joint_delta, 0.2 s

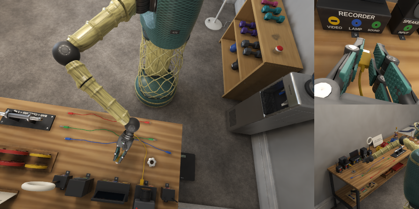R joints 85 47 67 94 24 65 106, 922 -374 94, 71 -39 -58, -48 -88 0, 20. Torso joints 742. Base. Camera 964 -250 1055, -36 13 -92, 8 99 11

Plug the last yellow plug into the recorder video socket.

R486486490494410452516487 B500500500
